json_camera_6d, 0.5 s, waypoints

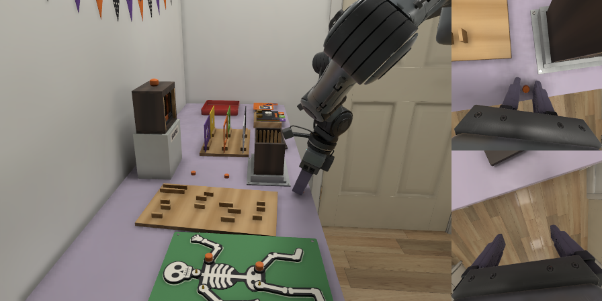R 347 -23 1170, 0 93 37, 19 -36 91, 94. L 201 96 890, -28 84 47, 39 -34 85, 28. Base. Camera 441, -1 -93 -37
{"right": {"position": [0.347, -0.023, 1.170], "rotation": [-0.983, -0.072, 0.171, 0.185, -0.361, 0.914], "gripper": 0.094}, "left": {"position": [0.201, 0.096, 0.890], "rotation": [-0.877, -0.422, 0.229, 0.389, -0.344, 0.854], "gripper": 0.028}, "base": [0.000, 0.000, 0.000]}

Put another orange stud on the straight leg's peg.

{"right": {"position": [0.347, -0.023, 1.170], "rotation": [-0.983, -0.072, 0.171, 0.185, -0.361, 0.914], "gripper": 0.094}, "left": {"position": [0.201, 0.097, 0.890], "rotation": [-0.877, -0.423, 0.229, 0.389, -0.345, 0.854], "gripper": 0.002}, "base": [0.000, 0.000, 0.000]}
